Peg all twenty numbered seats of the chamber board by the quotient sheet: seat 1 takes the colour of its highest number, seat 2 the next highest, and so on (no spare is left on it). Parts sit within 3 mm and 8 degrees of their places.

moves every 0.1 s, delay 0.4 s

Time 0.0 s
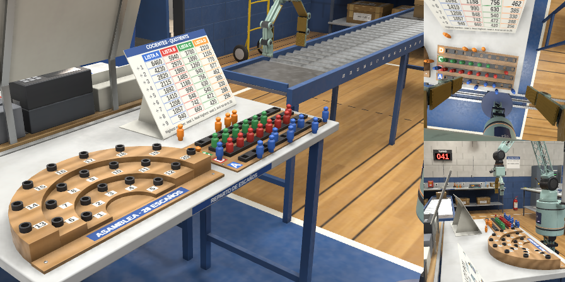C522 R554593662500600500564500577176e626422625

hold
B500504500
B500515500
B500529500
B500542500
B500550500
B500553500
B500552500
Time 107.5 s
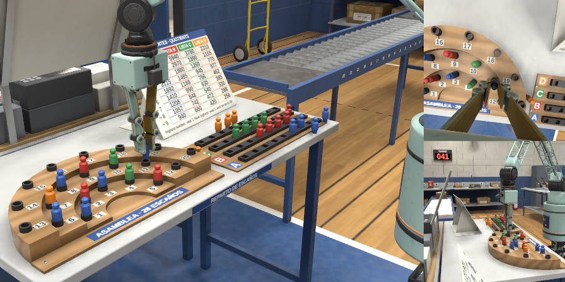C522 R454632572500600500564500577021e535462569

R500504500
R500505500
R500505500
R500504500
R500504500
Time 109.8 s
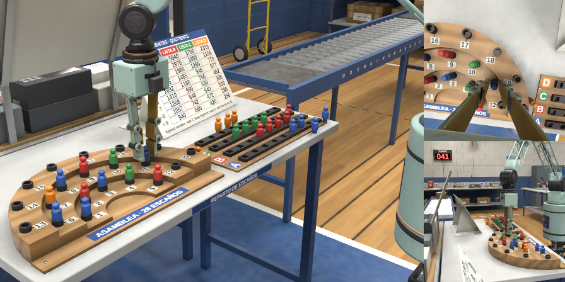C522 R454637572500600500564500577034e532464569

R520480515
R530492522
R538499527
R541502531
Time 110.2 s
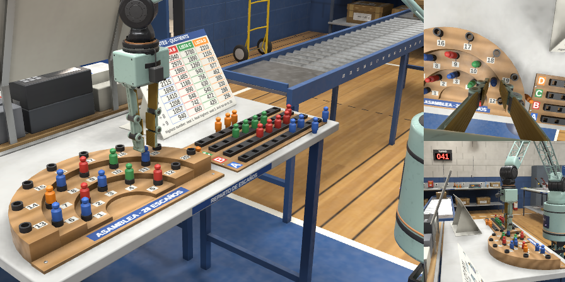C522 R454628572499600500564500577034e537459569

R541504532
R542504531
R542504531
R542503531
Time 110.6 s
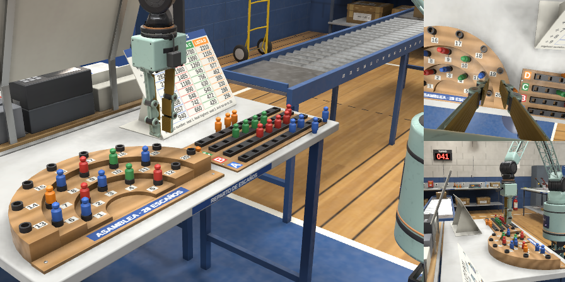C522 R466623581499600500564501577034e546451575

R541504531
R541504531
R541504531
R542504531
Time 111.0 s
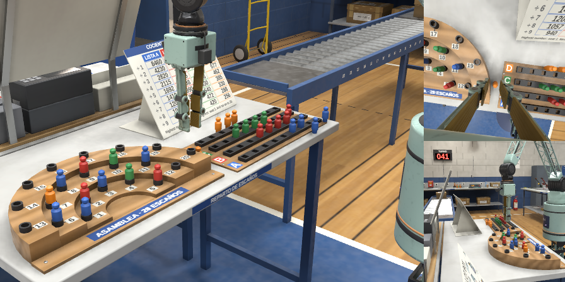C522 R485625595498600499564502577034e555445584

R542503531
R541504531
R541504531
R540505529
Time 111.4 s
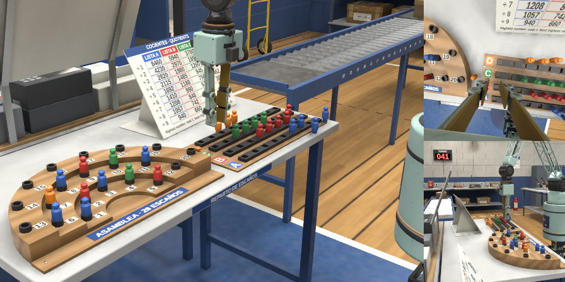C522 R503627609498600499564502577034e562441593

R536506526
R527508520
R517510514
R509508507
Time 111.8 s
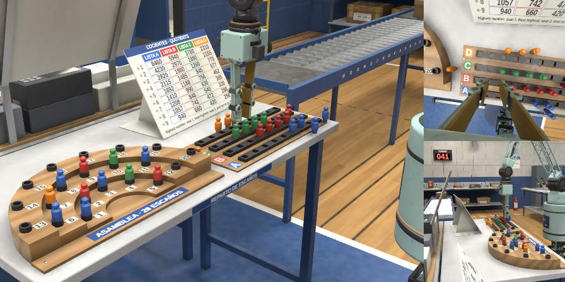C522 R521628623498600499564502577034e570438603

hold
R500500500
hold
hold
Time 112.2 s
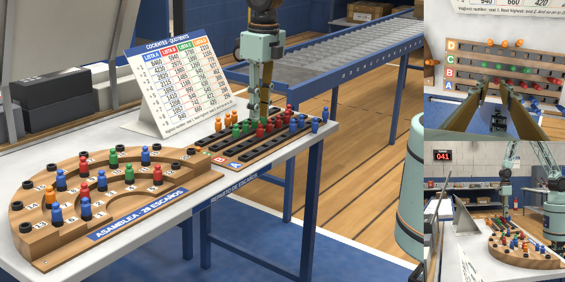C522 R534632632498600499564502577034e574438611

R499512500
R499524500
R500528500
R501522500
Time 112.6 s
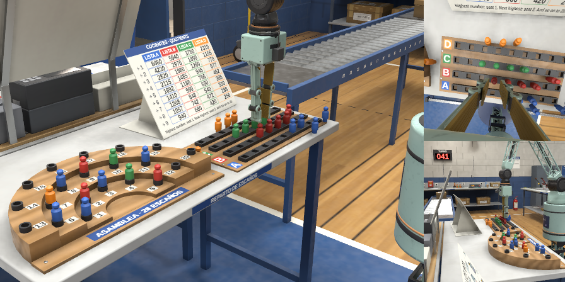C522 R534633633500600500564500577034e573439611

R500512500
hold
hold
R500500500
